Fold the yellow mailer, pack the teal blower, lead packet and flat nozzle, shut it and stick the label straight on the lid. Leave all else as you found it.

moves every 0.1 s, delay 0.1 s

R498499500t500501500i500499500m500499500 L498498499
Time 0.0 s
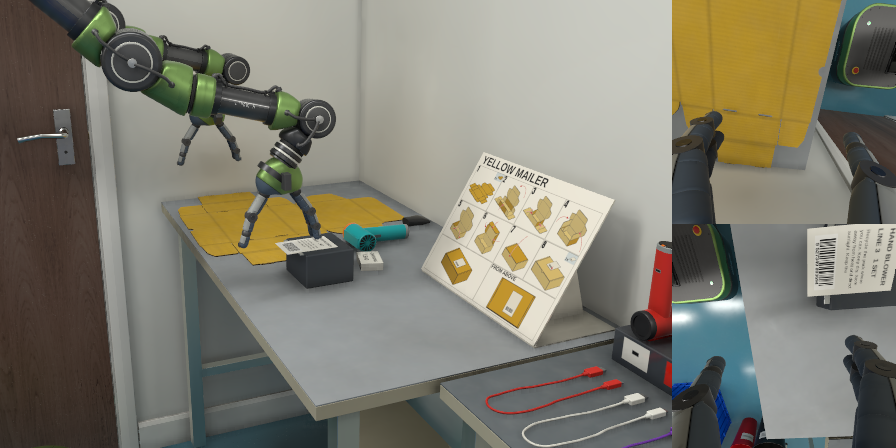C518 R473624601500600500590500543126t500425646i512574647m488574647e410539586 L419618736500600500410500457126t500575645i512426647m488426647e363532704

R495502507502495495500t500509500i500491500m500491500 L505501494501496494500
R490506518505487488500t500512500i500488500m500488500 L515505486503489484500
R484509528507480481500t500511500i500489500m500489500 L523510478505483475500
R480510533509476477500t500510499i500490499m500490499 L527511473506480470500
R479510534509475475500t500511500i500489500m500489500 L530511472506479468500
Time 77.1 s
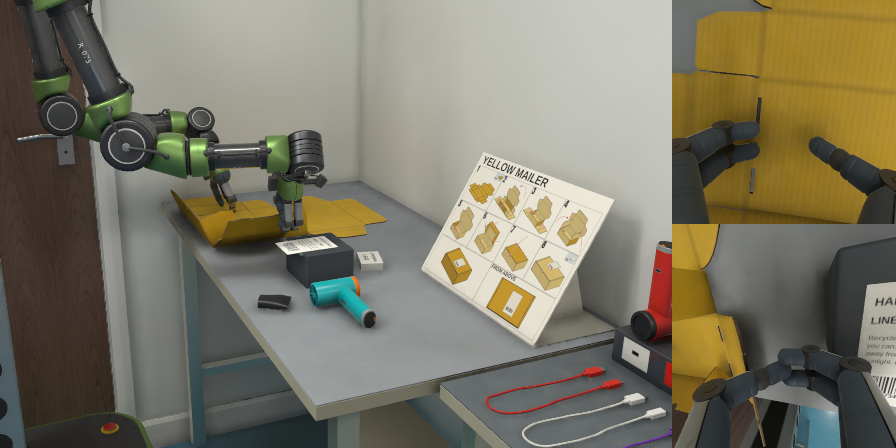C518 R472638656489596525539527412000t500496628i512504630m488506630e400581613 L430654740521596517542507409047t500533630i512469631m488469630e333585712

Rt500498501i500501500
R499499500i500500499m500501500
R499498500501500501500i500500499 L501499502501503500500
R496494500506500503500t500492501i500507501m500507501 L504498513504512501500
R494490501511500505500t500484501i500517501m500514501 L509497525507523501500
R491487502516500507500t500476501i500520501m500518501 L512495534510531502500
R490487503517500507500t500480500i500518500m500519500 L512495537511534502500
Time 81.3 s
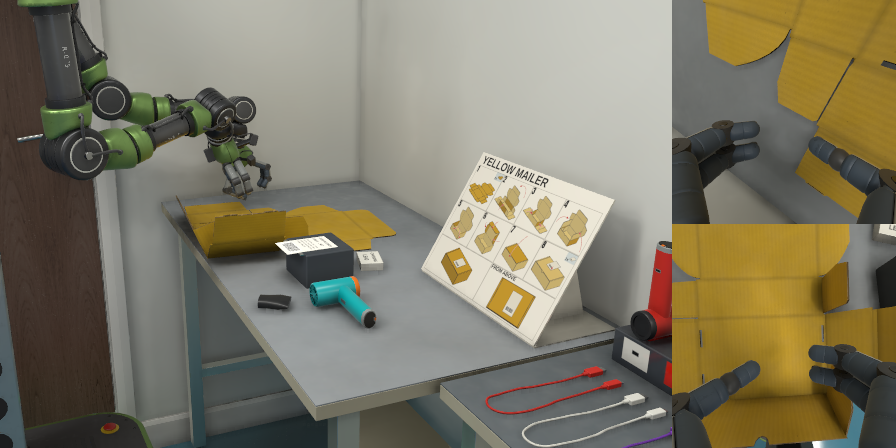C518 R443635692530595504535492407046t500468630i512532631m488532630e373585611 L440646759538591517428541443046t500533630i512469631m488469630e353580722

R487559507500504503500 L444474477495492499500
R489554506500504502500 L445474477496492497500
R491547505500503502500 L445474477496492495500
R494535502 L444478479497492495500
R496525500 L445484480497493495500
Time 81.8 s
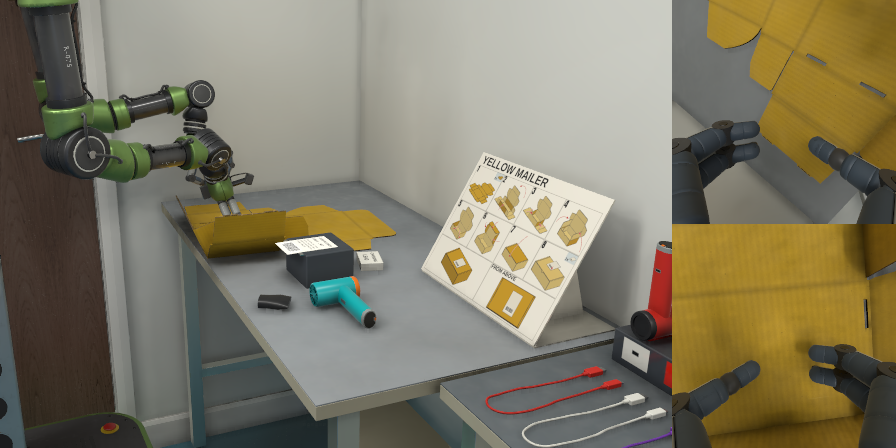C518 R438657695527596501530493405046t500468630i512532631m488532630e374585612 L416636750541590516437540433046t500533630i512469631m488469630e329585711

R498513500 L447494483497494497500
R499510498 L451503485496495499500
Rt500496502 L461516489496496503500
Rt500496503m500499501 L473528492495498506500
Rt500495503 L489540496496500507500
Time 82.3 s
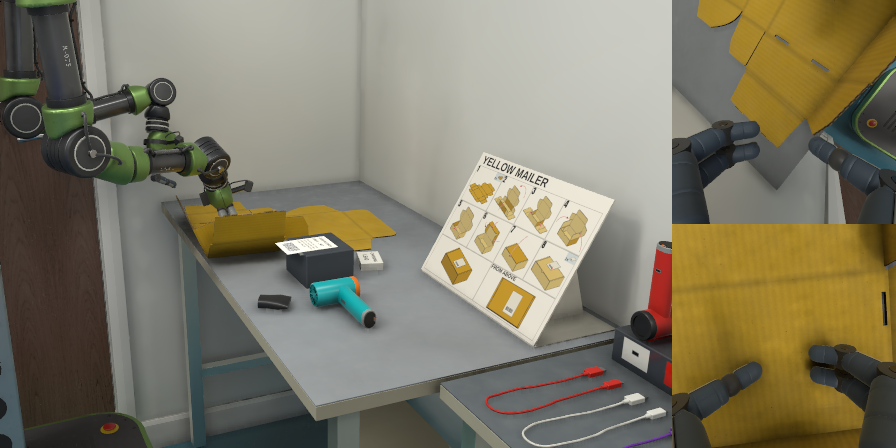C518 R438659696527596503530495405044t500470627i512532631m488532629e375585613 L397638744540591514442537427046t500533630i512469631m488469630e313584701

Rt500494504 L504546499497501507500
L517542503499501505500
Rt500493505m500499502 L527534505500501504500
Rm500498502 L535521508500501502500
Rt500492505 L541511508499500502500
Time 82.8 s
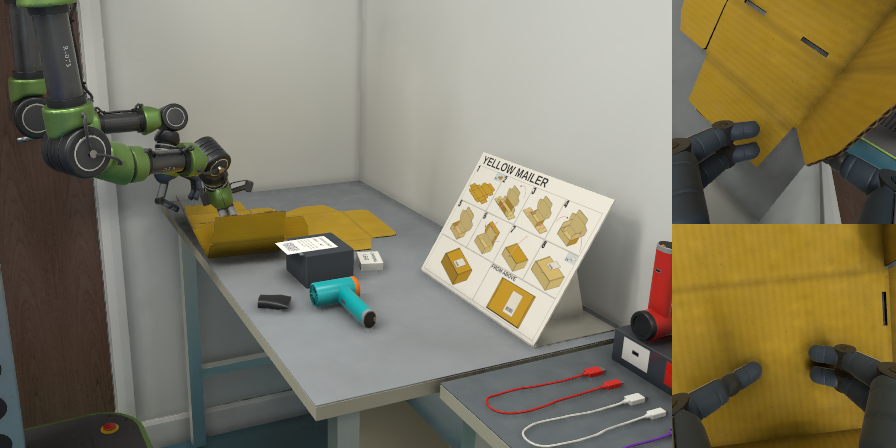C518 R438658696527596503530495405044t500470628i512532631m488532630e375585613 L403655744533594511439530427046t500533630i512469631m488469630e322585708

Rt500492505 L544504506497496503500
Rt500491505m500499502 L545502502495491505500
L539501496493481506500
Rt500490505m500499502 L530501491491471506500
L517501485491462506500
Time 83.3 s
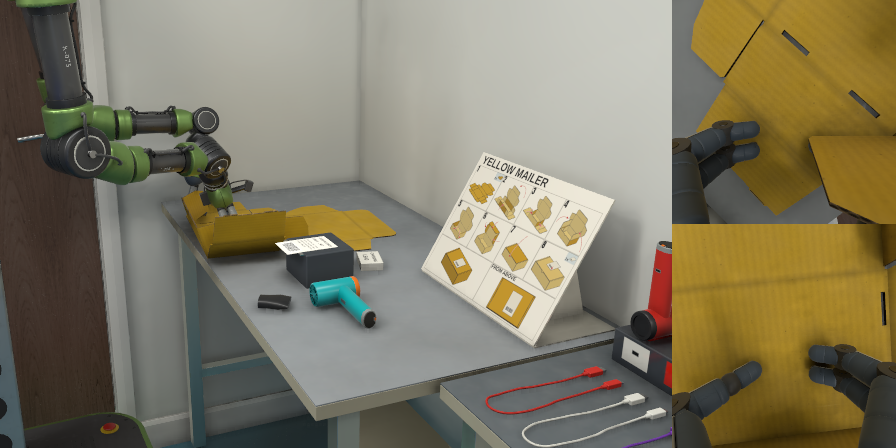C518 R438658696527596503530495405044t500470628i512532631m488531630e374585613 L420656745525596510452521415046t500533630i512469631m488469630e339584716

Rt500489506 L507500482492458505500
L497499477495456505500
Rt500488505 L491499473497456505500
Rt500488505 L485498469500457505500
Rt500487505 L481498467502461504500
